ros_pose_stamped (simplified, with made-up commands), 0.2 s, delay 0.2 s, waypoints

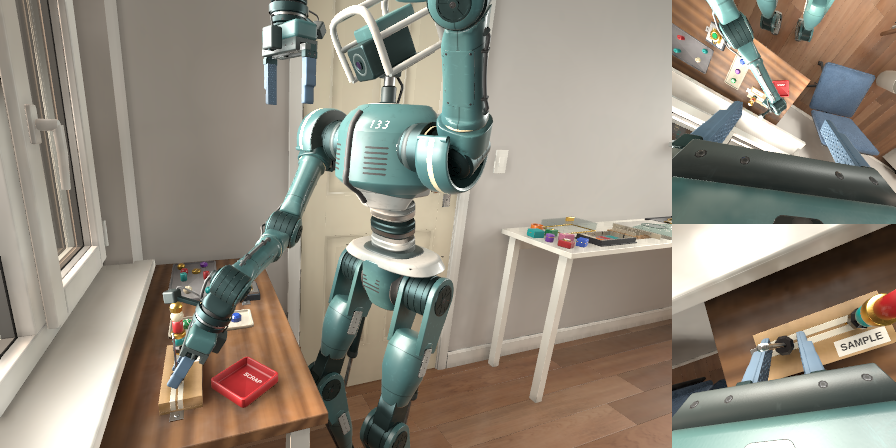R 573 -9 812, 45 -24 -86, -48 -88 -1, 35. L 351 36 1335, 0 0 -100, 0 100 0, 110. Base. Camera 751 637 1287, -64 -72 -26, -75 65 4
right_pose: {position: {x: 0.5732, y: -0.0088, z: 0.8116}, orientation: {x: 0.934, y: -0.240, z: 0.258, w: 0.061}}
right_gripper: {position: 0.0352}
left_pose: {position: {x: 0.3506, y: 0.0365, z: 1.3352}, orientation: {x: 0.001, y: -1.000, z: 0.000, w: 0.000}}
left_gripper: {position: 0.1100}
base: {forward: 0.0000, left: 0.0000, turn_left: 0.000}

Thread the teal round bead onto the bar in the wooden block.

right_pose: {position: {x: 0.5514, y: -0.0032, z: 0.8413}, orientation: {x: 0.934, y: -0.241, z: 0.258, w: 0.060}}
right_gripper: {position: 0.0382}
left_pose: {position: {x: 0.3506, y: 0.0365, z: 1.3359}, orientation: {x: 0.001, y: -1.000, z: 0.001, w: 0.000}}
base: {forward: -0.0006, left: 0.0003, turn_left: 0.000}
